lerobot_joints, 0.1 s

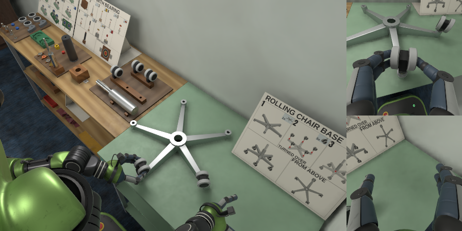R joints 41 -17 138 44 -74 73, 450 -435 144, 64 -51 -57, -62 -79 0, 126, tips 0 -75 146, 12 74 147, -12 74 147. L joints -47 -28 136 19 -44 93, 373 -41 92, 80 -24 -55, -28 -96 0, 43, tips 0 29 144, 12 -31 146, -12 -31 146. Torso joints 514. Base. Camera 107 -479 1033, 45 43 -78, 68 -73 -1
{"right_j1.pos": 40.6, "right_j2.pos": -16.8, "right_j3.pos": 138.2, "right_j4.pos": 44.2, "right_j5.pos": -73.6, "right_j6.pos": 72.5, "right_grip.pos": 100, "right_thumb_x.pos": 0.0, "right_thumb_y.pos": -74.9, "right_thumb_z.pos": 145.6, "right_index_x.pos": 11.5, "right_index_y.pos": 73.7, "right_index_z.pos": 146.7, "right_middle_x.pos": -11.5, "right_middle_y.pos": 73.7, "right_middle_z.pos": 146.7, "left_j1.pos": -46.7, "left_j2.pos": -28.3, "left_j3.pos": 135.5, "left_j4.pos": 19.2, "left_j5.pos": -44.3, "left_j6.pos": 92.6, "left_grip.pos": 34, "left_thumb_x.pos": 0.0, "left_thumb_y.pos": 28.8, "left_thumb_z.pos": 144.1, "left_index_x.pos": 11.5, "left_index_y.pos": -30.9, "left_index_z.pos": 146.3, "left_middle_x.pos": -11.5, "left_middle_y.pos": -31.1, "left_middle_z.pos": 146.3, "t1.pos": 514.4, "forward.pos": 0.0, "left.pos": 0.0, "turn_left.pos": 0.0}

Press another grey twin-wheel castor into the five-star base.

{"right_j1.pos": 40.6, "right_j2.pos": -16.8, "right_j3.pos": 138.2, "right_j4.pos": 44.2, "right_j5.pos": -73.6, "right_j6.pos": 72.5, "right_grip.pos": 100, "right_thumb_x.pos": 0.0, "right_thumb_y.pos": -74.8, "right_thumb_z.pos": 145.6, "right_index_x.pos": 11.5, "right_index_y.pos": 73.6, "right_index_z.pos": 146.8, "right_middle_x.pos": -11.5, "right_middle_y.pos": 73.6, "right_middle_z.pos": 146.8, "left_j1.pos": -46.6, "left_j2.pos": -28.7, "left_j3.pos": 133.9, "left_j4.pos": 20.2, "left_j5.pos": -42.3, "left_j6.pos": 91.3, "left_grip.pos": 22, "left_thumb_x.pos": 0.0, "left_thumb_y.pos": 2.8, "left_thumb_z.pos": 135.0, "left_index_x.pos": 11.5, "left_index_y.pos": -8.1, "left_index_z.pos": 139.4, "left_middle_x.pos": -11.5, "left_middle_y.pos": -8.3, "left_middle_z.pos": 139.5, "t1.pos": 514.5, "forward.pos": 0.1, "left.pos": 0.0, "turn_left.pos": 0.0}
